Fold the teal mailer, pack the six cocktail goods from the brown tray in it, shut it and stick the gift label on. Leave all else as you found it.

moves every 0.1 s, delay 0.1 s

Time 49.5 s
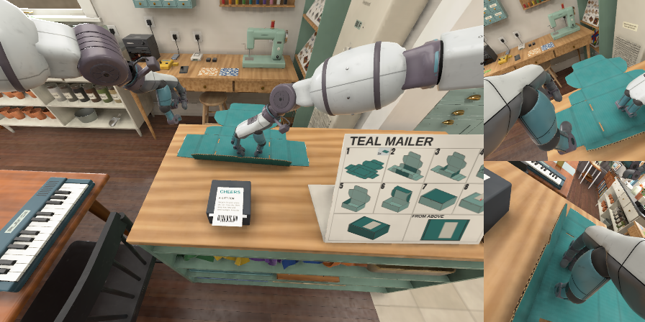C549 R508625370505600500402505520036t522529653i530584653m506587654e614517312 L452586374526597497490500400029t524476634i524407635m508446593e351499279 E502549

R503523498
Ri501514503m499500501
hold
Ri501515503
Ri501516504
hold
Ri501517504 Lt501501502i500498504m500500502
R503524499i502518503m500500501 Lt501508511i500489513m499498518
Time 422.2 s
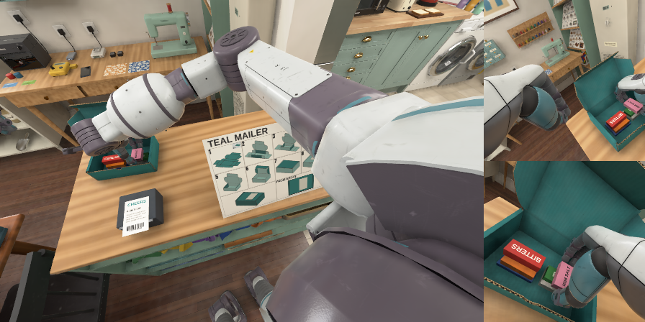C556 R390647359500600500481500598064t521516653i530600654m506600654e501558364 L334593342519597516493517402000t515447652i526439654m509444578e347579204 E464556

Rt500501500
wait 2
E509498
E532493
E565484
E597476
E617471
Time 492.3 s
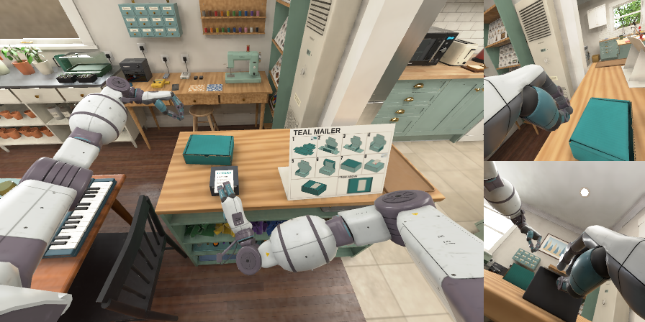C546 R483646349471531591490405529012t521542652i534574654m509575654e606607300 L430617435550586491426537444000t521446651i532438654m507439653e384592318 E506546

Rt500504500i500496500m500496500
Rt500504500i500495500m500495500
Rt500504500i500494500m500495500
Rt500504500m500498500
Rt500504500i500500499m500501499
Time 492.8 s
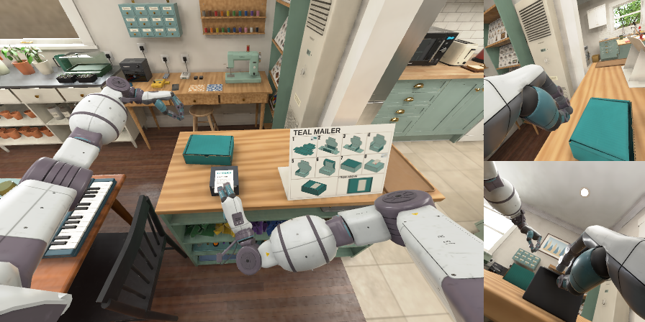C546 R483646349471531591490405529003t522546653i534569655m509569655e606607300 L430617435550586491426537444000t521446651i532438654m507439653e384592318 E506546

Rt500504500m500501499
Rt500501500i499496499m500498500
Rt500502499i499493499m500496499
Rt500502499
hold
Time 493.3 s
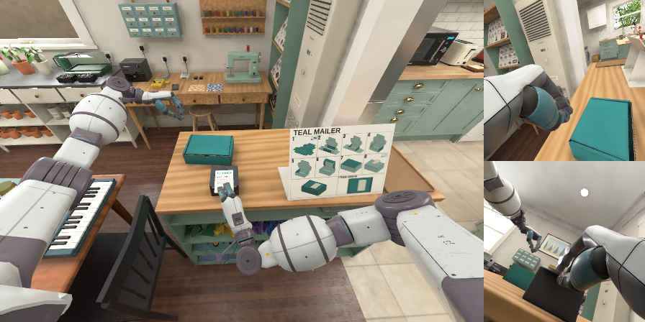C546 R483646349471531591490405529000t522548653i534568655m509568655e606607300 L430617435550586491426537444000t521446651i532438654m507439653e384592318 E506546

Rt500504498
R500501500
R500498500t500504499
R500493500
R500487500
R500482500e504491503
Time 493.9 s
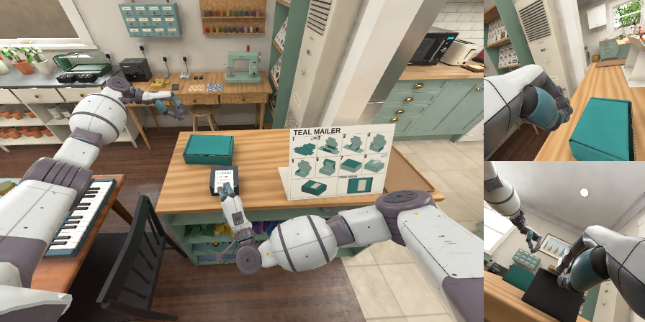C546 R483645349471531591491405529000t521548653i534566655m509567654e607607300 L430617435550586491426537444000t521446651i532438654m507439653e384592318 E506546

R500477499e505488505
R500474499i499498500e506487505
R500482500
hold
hold
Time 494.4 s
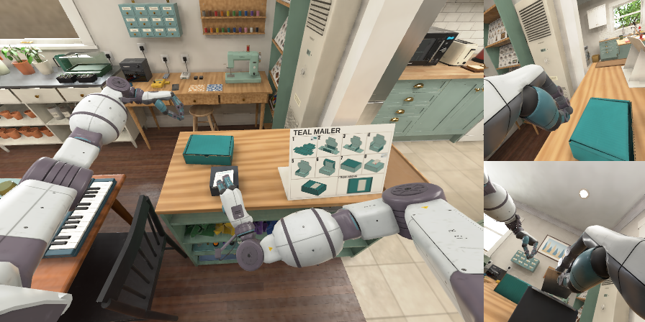C546 R483634349471531590490405529000t521548653i534565655m509567654e609602302 L430617435550586491426537444000t521446651i532438654m507439653e384592318 E506546

hold
R500494500t501503499i500499499
R500487500t500501500
R500480500t500499500i500501500m500501500e503490504 L500500500
R500478500e503489505
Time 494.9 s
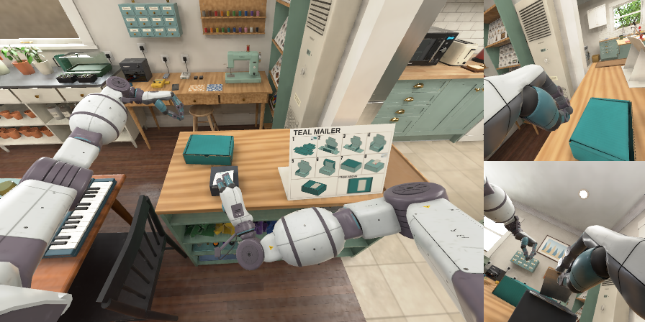C546 R483631349471531591490405529000t521548653i534565655m509567654e610601302 L430617435550586491426537444000t521446651i532438654m507439653e384592318 E506546

R500485500t500499500i500501501m500502500
R500495500t500498500i500502500
Rt500496500i500503500m500503500
Rt500492500i500511501m500507501
Rt500491500i500510500
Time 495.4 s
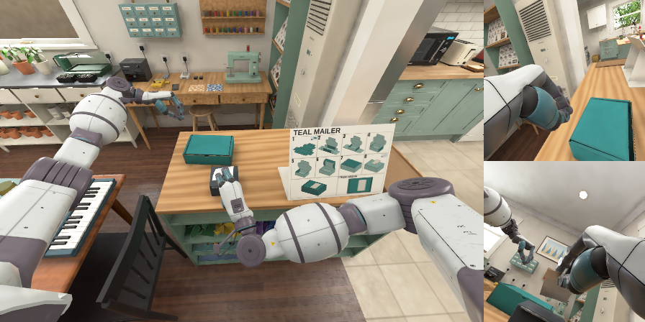C546 R483625349471531590490405529002t521546653i533567655m509569654e611598303 L430617435550586491426537444000t521446651i532438654m507439653e384592318 E506546

Rt500492499i500506499
Rt501495500
Rt501497500
hold
Rt500501500
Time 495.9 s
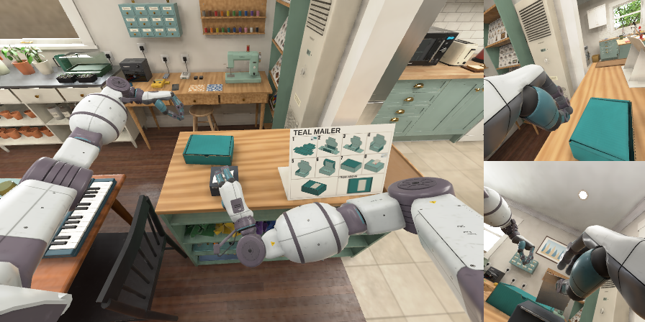C546 R483625349471531591490405529020t522535653i533576655m509575655e611598303 L430617435550586491426537444000t521446651i532438654m507439653e384592318 E506546

hold
R499495504t500502500
R499487512t500502500
R497481522498501501500t500503500e499486508
R494481530495502501500e495484512
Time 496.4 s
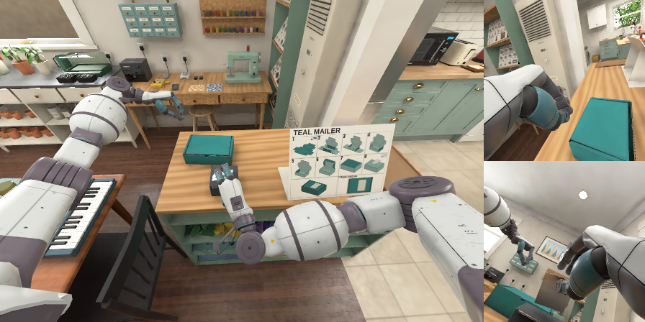C546 R483622351471531591490405529019t522537653i533576655m509575655e611597304 L430617435550586491426537444000t521446651i532438654m507439653e384592318 E506546

R490483536493503501500e491486513
R488486539491504502500t499501500e487490513
R487489541490505503500t499501500e484492514
R485493541490505503500e481493514
R485496541490505502500e480495513
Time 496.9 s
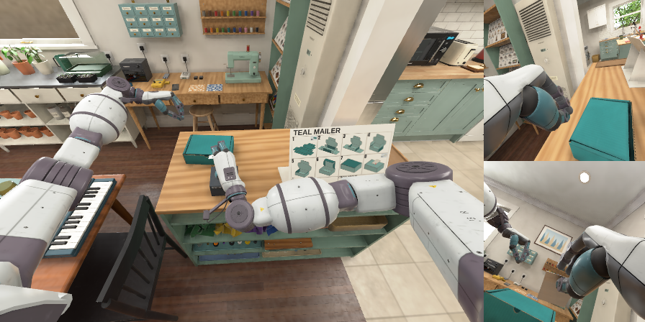C546 R478615370475541587496409542016t521539653i533576655m509575655e606590311 L430617435550586491426537444000t521446651i532438654m507439653e384592318 E506546

R484496541490505502500e479494513
R485499541489505502500e478495513
R486500542490504502500e477495512
R486502542490504502500e477495511
R487503542490505503500t500499501e476495511
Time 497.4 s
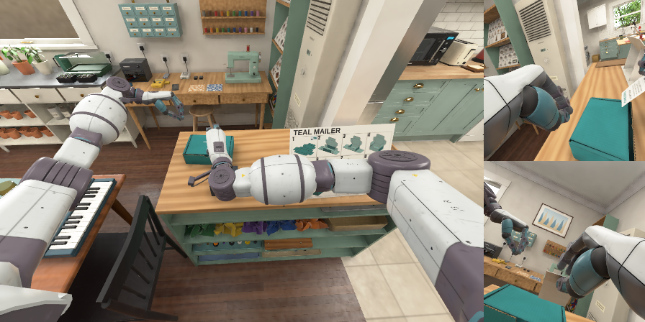C546 R471614392480556580504419558016t521540653i533576655m509575655e595587318 L430617435550586491426537444000t521446651i532438654m507439653e384592318 E506546

R489505541492504502500e477497509
R491508539496502501500t500499500e481498507
R494508535e484499505
R497508528e488500503
R499508521500500500500e492501502
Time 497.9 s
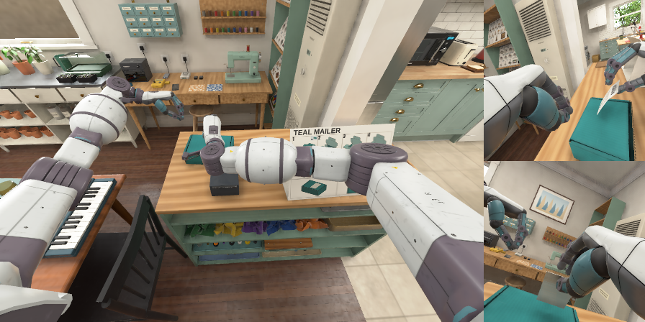C546 R466618413482564575509426566017t521539653i533576655m509575655e583586323 L430617435550586491426537444000t521446651i532438654m507439653e384592318 E506546

R500507516e495501501
R500505510t501500500
hold
Rt501501500
hold
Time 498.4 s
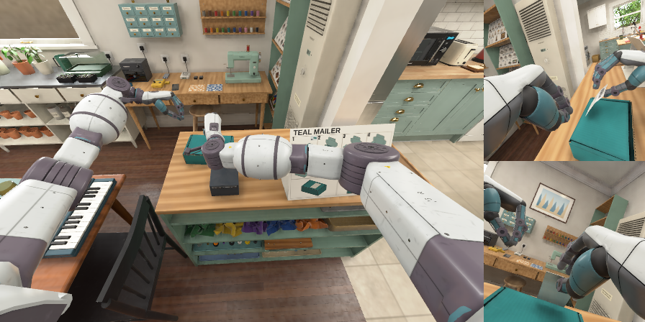C546 R466620420482564575509426566017t522539653i533576655m509575655e580586323 L430617435550586491426537444000t521446651i532438654m507439653e384592318 E506546

hold
hold
R500501500
R500503499
R500505499t499500500 L501500500
